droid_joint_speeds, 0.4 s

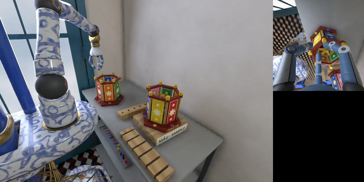R joints -73 26 -34 93 16 65 74, 378 347 246, 0 0 -100, 77 -63 0, 33, tips 0 -26 146, 21 12 146, -21 12 146. Torso joints 529. Base. Camera 53 -596 542, 52 72 -46, 81 -58 2

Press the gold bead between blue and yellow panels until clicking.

[-0.28, -0.20, -0.13, 0.05, -0.10, 0.16, 0.43, 0.72, 0.000, 0.000, 0.000, 0.000, 0.000, 0.000, 0.000, 0.000, 0.000, 0.001, 0.000, 0.000, 0.000]
